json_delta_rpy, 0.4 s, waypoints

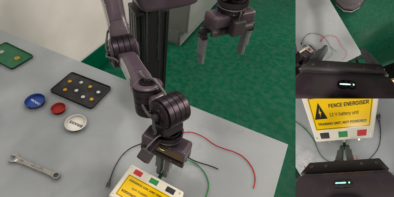R 654 -250 854, 6 -6 -100, -78 -63 -1, 8. L 503 -29 1062, 0 0 -100, 0 100 0, 110. Camera 993 -419 1476, -67 25 -70, 35 94 0

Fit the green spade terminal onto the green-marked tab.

{"right": {"position": {"x": 2.0, "y": -3.3, "z": 2.2}, "rotation": {"roll": 0.0, "pitch": -0.1, "yaw": -0.5}, "grip": 0.00}, "left": {"position": {"x": 0.1, "y": -0.1, "z": -0.1}}}
